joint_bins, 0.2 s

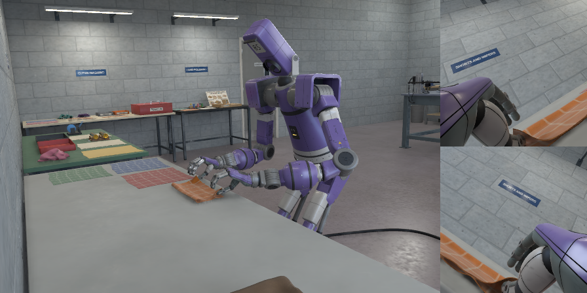R joints 18 12 -15 108 -56 -7 65, 534 -104 837, 81 17 -57, 56 12 82, 23, tips 15 27 125, 21 66 125, 4 66 125, -13 66 121. L joints 31 38 -32 102 -94 -13 131, 555 132 838, 75 -34 -57, -54 18 -82, 23, tips 15 -28 124, 21 -66 125, 4 -66 125, -13 -66 122. Torso joints 409. Base. Camera 1193 1342 1257, -47 -86 -18, -87 49 -5

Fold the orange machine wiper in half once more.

123 127 129 132 127 129 127 64 128 128 128 128 129 128 128 128 128 128 128 128 123 129 130 132 130 127 125 64 128 128 128 128 128 128 128 128 128 128 127 128 128 128 128 128
